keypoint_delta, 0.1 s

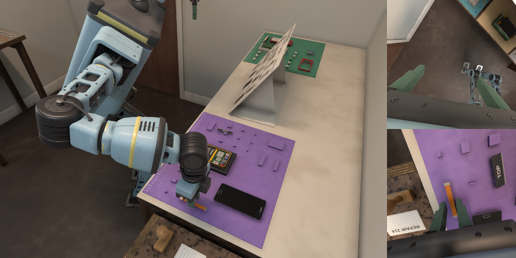R 1 658 411, 0 100 0, 46 0 89, 20. L 6 480 1451, 0 100 0, 1 0 -100, 110. Base. Camera 689, 0 68 74, 100 0 0

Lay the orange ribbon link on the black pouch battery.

R500504500500500500500500500 L500500500 B500500500
